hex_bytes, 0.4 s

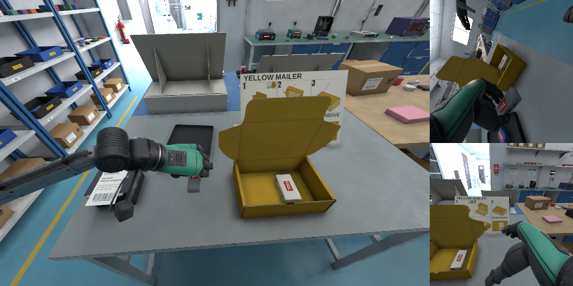R 444 213 172, -53 79 31, 30 -17 94, 96, tips 15 -12 123, 21 106 124, 4 106 125, -13 107 122, -28 104 102. L -62 363 272, 6 89 46, -100 7 -1, 28, tips 15 -25 124, 21 -68 126, 4 -69 126, -13 -62 122, -27 -64 109. Base. Head 6 35. Camera 475, -1 67 74, 100 1 0

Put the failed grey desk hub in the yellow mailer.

8008008008008008000008008008008008008008008008008008008008008008008E63A67E27E67F27D8DBA7F585E8317FB7E480B7FD7F380C800800800800800800800800800800800
